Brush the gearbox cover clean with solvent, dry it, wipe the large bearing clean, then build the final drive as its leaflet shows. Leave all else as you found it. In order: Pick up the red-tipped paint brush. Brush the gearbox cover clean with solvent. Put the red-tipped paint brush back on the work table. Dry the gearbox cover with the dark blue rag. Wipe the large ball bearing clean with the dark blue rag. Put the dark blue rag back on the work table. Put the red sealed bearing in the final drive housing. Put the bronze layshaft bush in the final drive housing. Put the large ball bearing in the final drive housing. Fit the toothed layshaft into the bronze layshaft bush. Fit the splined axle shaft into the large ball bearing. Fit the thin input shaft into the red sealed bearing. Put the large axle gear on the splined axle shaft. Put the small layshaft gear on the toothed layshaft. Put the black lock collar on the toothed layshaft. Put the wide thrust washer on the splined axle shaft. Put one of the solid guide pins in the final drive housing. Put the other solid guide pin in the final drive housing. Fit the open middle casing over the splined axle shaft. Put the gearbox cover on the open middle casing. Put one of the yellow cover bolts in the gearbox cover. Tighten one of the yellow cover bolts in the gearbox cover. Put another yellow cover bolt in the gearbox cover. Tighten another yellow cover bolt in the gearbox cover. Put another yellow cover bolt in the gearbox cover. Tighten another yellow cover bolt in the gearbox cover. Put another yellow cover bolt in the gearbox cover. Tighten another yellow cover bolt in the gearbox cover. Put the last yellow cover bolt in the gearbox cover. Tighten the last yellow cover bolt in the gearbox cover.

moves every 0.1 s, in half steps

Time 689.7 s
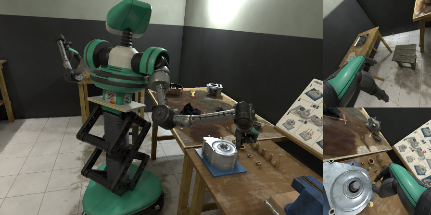C523 R589617438499600499570501571002t515534624i517559626m507544574r491541565l479540559e506595456 L328586668501600500449500414096t515512623i521394624m504394625r487393622l472396602e349592600

Ri499500499
Rr499499501l500499500
hold
Rt500497501i499503500
R500500500501500499500t500497500
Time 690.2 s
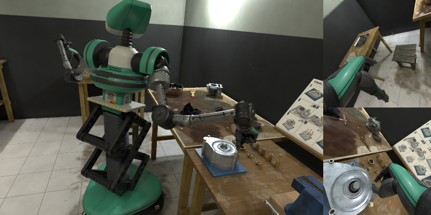C523 R589617438499600499570501571004t515533625i516561626m507544574r490540566l479539560e506595456 L327586668501600500449500414096t515512623i521394624m504394625r487393622l472396602e349592600

hold
R499500499
hold
R500498500
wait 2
R500500500t500501500i500497500
Rt500505500i501494500
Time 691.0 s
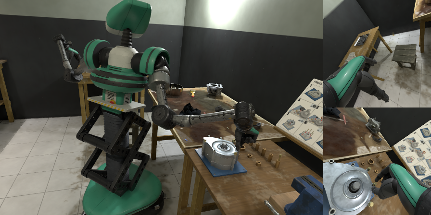C523 R589617438499600500570500571006t515532624i515562626m507544574r490540566l479539560e506595456 L327586668501600500449500414096t515512623i521394624m504394625r487393622l472396602e349592600

Ri501494500
Ri501494500
Ri500499499
Rt501503499i501494498m500500499
Rt501508497i502490496m500500497r500500497l500500497
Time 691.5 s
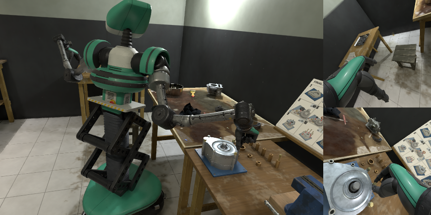C523 R589617438499600500570500571001t515535624i516558626m507544574r490540566l479539560e506595456 L327586668501600500449500414096t515512623i521394624m504394625r487393622l472396602e349592600

Ri502489497l501500497
Rm500500497r500500497
Rm500500497r500500497l501501498
Rt500504499m500500497l501500498
Rm500500497r500500497l500500498
